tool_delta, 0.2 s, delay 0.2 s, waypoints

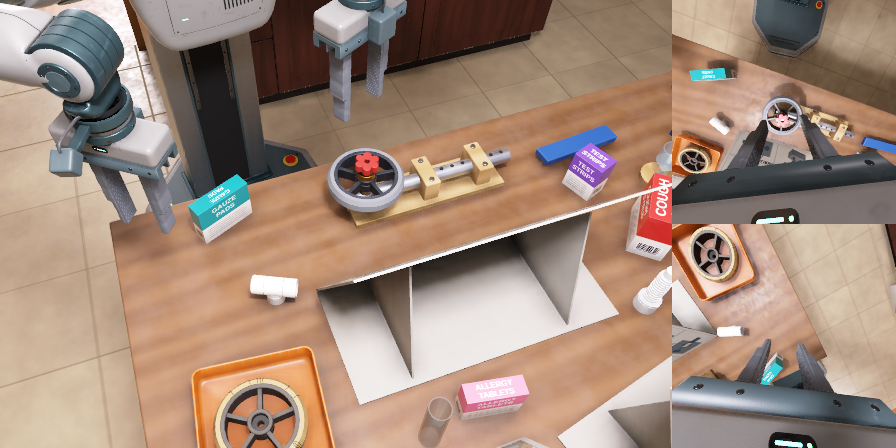R -253 628 480, 1 100 0, -95 1 30, 48. L 32 584 661, 0 100 0, 68 -1 74, 60. Camera 806, 0 80 60, 100 0 0

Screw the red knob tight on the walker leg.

done
